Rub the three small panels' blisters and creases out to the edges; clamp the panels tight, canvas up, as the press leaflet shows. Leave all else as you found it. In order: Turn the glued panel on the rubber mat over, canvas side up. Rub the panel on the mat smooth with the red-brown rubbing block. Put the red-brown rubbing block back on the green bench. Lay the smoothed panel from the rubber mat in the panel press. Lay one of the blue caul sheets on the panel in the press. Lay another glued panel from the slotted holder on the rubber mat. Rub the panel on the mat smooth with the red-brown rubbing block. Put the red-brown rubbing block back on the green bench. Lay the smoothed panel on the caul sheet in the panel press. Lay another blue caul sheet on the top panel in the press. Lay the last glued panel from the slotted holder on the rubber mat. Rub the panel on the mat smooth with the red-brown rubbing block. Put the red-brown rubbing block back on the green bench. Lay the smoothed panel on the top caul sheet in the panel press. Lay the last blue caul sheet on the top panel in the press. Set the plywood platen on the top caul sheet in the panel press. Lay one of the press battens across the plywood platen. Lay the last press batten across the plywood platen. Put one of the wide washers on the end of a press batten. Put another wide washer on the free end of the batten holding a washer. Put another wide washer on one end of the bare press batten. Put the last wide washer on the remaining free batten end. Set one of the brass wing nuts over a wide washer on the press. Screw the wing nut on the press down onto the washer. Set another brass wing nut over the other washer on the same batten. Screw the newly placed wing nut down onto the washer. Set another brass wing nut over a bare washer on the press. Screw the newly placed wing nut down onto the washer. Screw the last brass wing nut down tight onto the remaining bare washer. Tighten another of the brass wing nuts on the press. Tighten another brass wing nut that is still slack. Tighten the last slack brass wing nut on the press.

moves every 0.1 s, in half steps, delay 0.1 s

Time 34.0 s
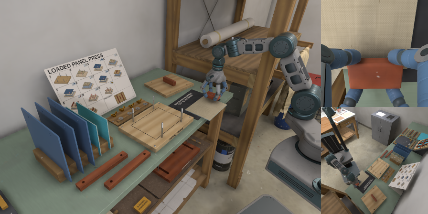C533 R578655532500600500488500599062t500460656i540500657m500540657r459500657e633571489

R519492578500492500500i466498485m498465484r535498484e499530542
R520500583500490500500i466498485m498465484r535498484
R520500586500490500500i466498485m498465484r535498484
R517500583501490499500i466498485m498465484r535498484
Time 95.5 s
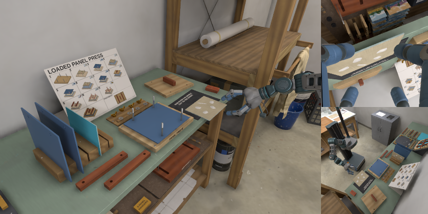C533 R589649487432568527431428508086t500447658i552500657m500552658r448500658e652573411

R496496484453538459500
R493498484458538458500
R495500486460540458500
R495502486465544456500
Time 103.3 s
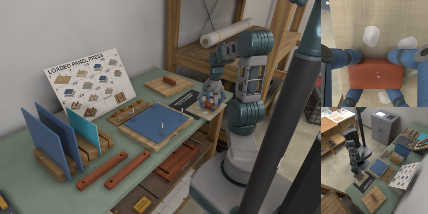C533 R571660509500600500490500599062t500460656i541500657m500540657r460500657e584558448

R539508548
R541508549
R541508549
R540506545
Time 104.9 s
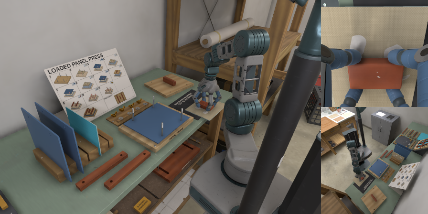C533 R563660506500600501490499600062t500460656i540500656m500540657r459500657e580557446

R462508453i465499485r536499484e498496477
R462508453i465499485r536499484e495498474
R461508452i465499485r536499484
R462506453i465499485r536499484
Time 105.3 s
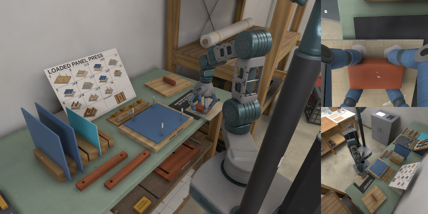C533 R555660497500600501491499600062t500460656i540500657m500540657r459500657e580556440

R474496467i465499485r536499484
R488486490i465499485r536499484
R506486533i465499485r536499484
R520494571i465499485r536499484
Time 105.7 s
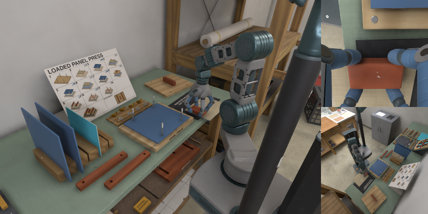C533 R552658495500600501490499600062t500460656i540500657m500540657r459500657e579556439

R525502591i465499485r536499484
R524504587i465499485r536499484
R517510553i465499485r536498484
R511518523i465498485r536498484
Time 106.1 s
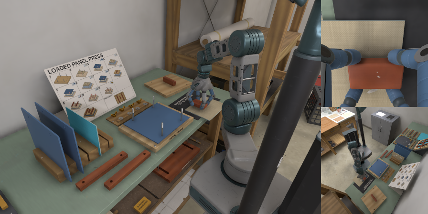C533 R556659511500600499490501600062t500460656i540500657m500540657r459500657e577558452

R509514513i465498484r536498484
R515508519i465498484r536498484
R526508531i465498484r536498484
R533508538i465498484r536498484
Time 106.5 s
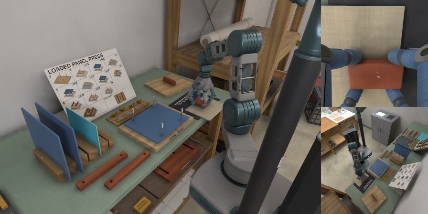C533 R559660515500600500490500599062t500460656i540500656m500540657r460500657e577559455

R535508541i465498484r536498484
R535508541i465498484r536498484
R537508539i465498484r536498484
R535508541i465498484r536498484
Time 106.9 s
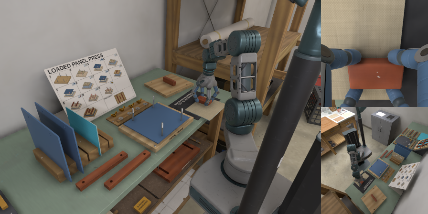C533 R566660523500600500490500599062t500460656i540500656m500540657r460500657e579561461

R535508541i465498484r536498484
R534506539i465498484r536498484
R525496526i465498484r536498484
R514486515i465498484r536498484
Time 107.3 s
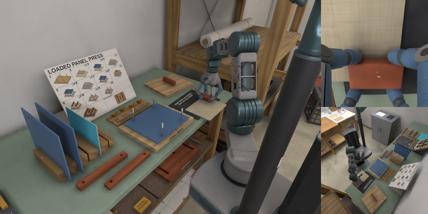C533 R572660531500600500490500600062t500460656i540500657m500540657r459500657e581564466

R504484504i465498484r536498483
Ri465498484r536498483
Ri465498484r536498483
Ri465498484r536498484
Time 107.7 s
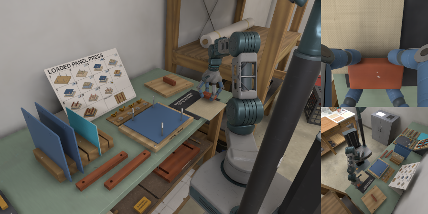C533 R573658531500600500490500600062t500460656i540500657m500540657r459500657e582563465

Ri465498484r536498484
R504492510500498500500i465498484r536498484
R512478530500496500500i465498485r536498484
R521476552500494500500i465498485r536498484
R529488566500492500500i465498485r536498484
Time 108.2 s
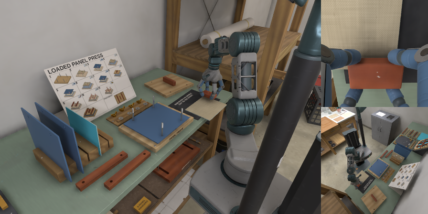C533 R574655535500600500488500599062t500460656i540500657m500540657r459500657e582565469

R530498573500490500500i465498484r536498483
R532500575500490500500i465498484r536498483
R532500575500490500500i465498485r536498484
R529500575500492500500i465498485r536498484
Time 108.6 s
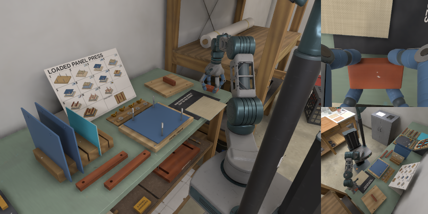C533 R580654549500600500482500598062t500460656i540500657m500540657r459500657e583572479

R521500557501494499500i465498485m500465484r536498484
R510500529i465498485r536498484
R503498509503498500500i465498484r536498483
Ri465498484r536498483
